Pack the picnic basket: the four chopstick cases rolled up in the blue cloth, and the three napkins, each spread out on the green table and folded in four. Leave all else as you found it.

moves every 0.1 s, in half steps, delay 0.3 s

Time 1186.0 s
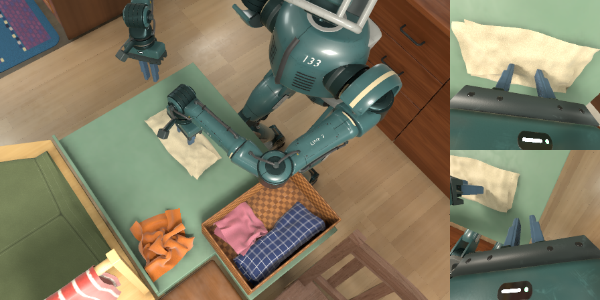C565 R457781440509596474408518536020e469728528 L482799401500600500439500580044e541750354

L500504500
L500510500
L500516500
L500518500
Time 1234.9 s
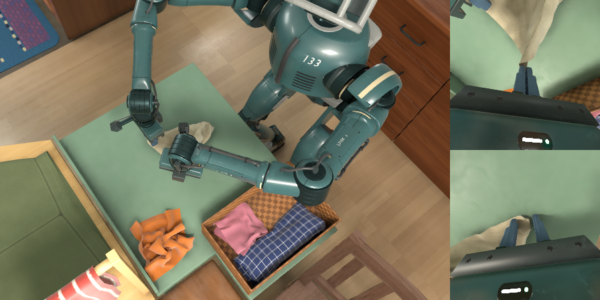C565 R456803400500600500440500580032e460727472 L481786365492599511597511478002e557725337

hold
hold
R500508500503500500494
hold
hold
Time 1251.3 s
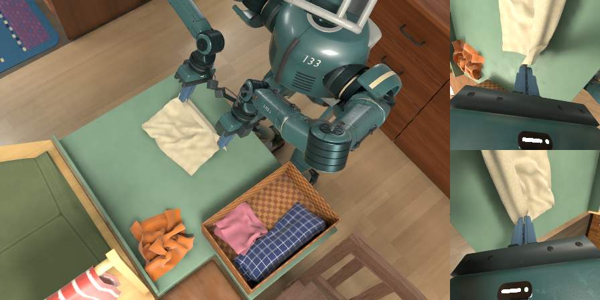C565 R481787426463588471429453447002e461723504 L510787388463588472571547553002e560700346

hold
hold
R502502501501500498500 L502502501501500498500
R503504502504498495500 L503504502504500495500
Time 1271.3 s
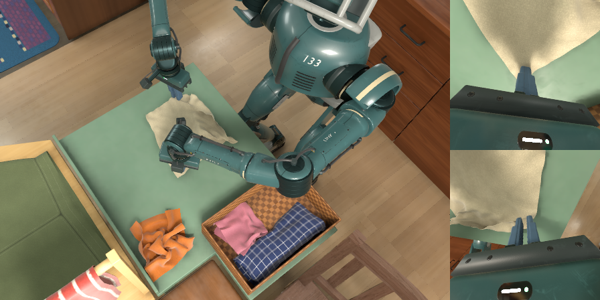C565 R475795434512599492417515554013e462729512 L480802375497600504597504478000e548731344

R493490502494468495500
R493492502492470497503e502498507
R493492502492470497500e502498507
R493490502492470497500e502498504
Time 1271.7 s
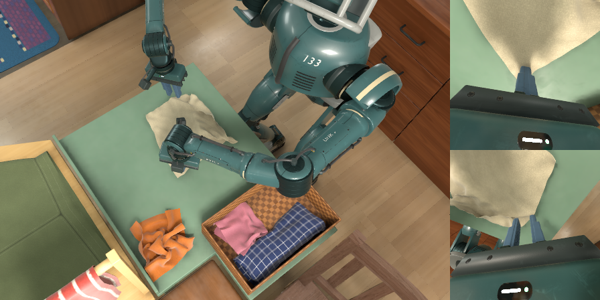C565 R473792434518598491407520532021e462730514 L480802375497600504597504478000e548731344

R493492502494472495500
R493494502494476495504 L501506498
R496496502494484498500
R499498502497490500500
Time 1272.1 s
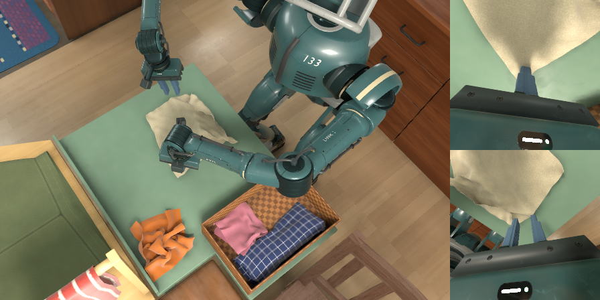C565 R472790435523597490403524509024e463730515 L480802375497600504597504478000e548731344

L501508498
hold
hold
R502502491503502500496
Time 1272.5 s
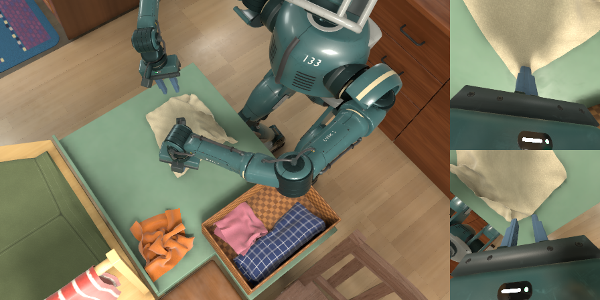C565 R471789435525596489403525497028e463730516 L480802375497600504597504478000e548731344

R505504484504506501487
R511510471508510503500
R518514459511514505492
R526522447514518505500 L501506498
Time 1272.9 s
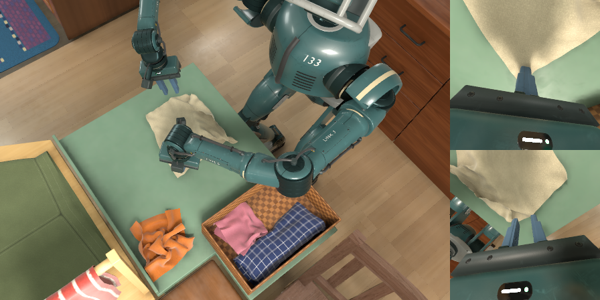C565 R471789434525596490403525498020e463730515 L480802375497600504597504478000e548731344

R530528445514520505493
R530532455512518504500
R528532468509516504500e495496446
R521526481505512504500
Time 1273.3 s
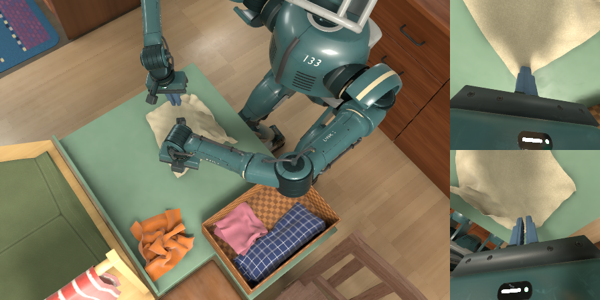C565 R476793425521598496403521511002e460729503 L480802375497600504597504478000e548731344

R513516489503506502500
R506510495
R501502498
L501508498
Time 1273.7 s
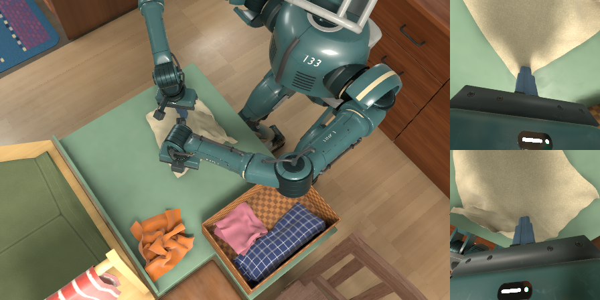C565 R482799419518598500404517523000e458728491 L480802375497600504597504478000e548731344

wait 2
R500504500
R500508500
R502510501
R503510500
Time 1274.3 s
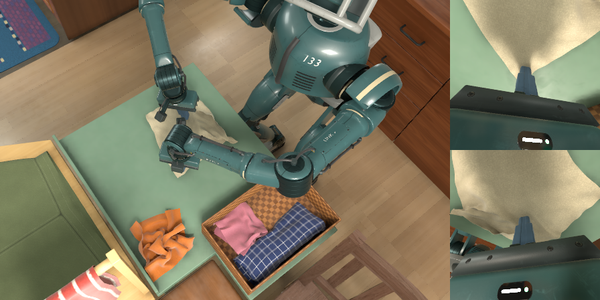C565 R482800419517598501404517523000e458729490 L480802375497600504597504478000e548731344

R501510498
R500510500 L501506498
hold
R500506500
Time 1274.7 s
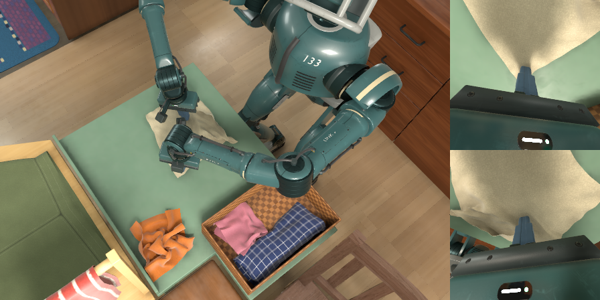C565 R482802419517598501404517523000e458729490 L480802375497600504597504478000e548731344

L500508500
R500504500
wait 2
R500504503
R500504510 L501506498
R503502517
R503502522
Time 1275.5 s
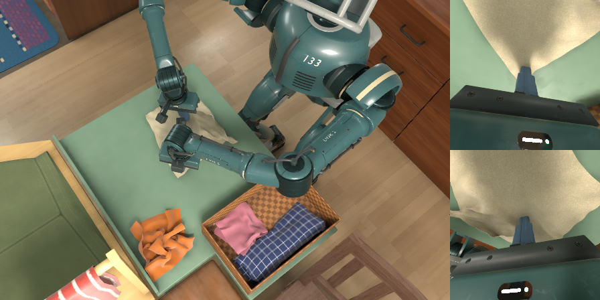C565 R482802419517599500404517523000e458730490 L480802375497600504598504478000e548731344

R503502522
R503502522
R505502521
R503502520
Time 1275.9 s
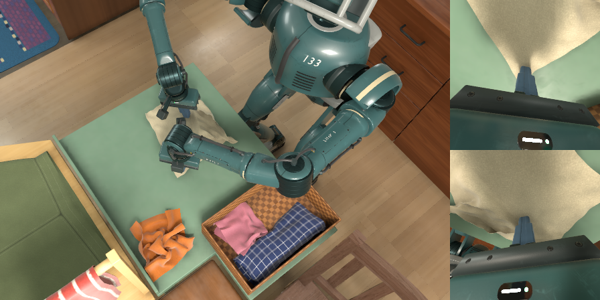C565 R483802422517599500404517523000e458730493 L480802375497600504597504478000e548731344

R502502521
R503502522 L501508498
R505502521
R503502520
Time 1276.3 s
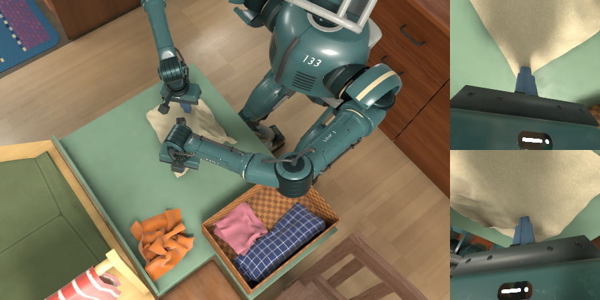C565 R484802426517598500404517523000e459730497 L480802375497600504597504478000e548731344

R503502520
R502502521
R503502522
R505502521
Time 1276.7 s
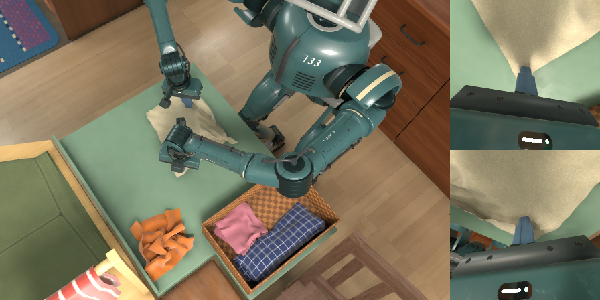C565 R484802431517598500404517523000e459730501 L480802375497600504597504478000e548731344

R503502520
R503502520
R502502521
R503502522
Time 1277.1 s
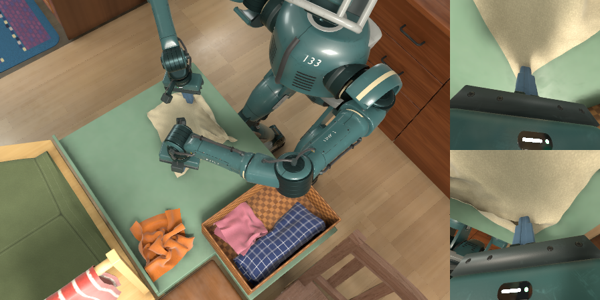C565 R485802435517598500404517523000e460731506 L480802375497600504597504478000e548731344

R505502521
R505502521
R503502520
R503502520
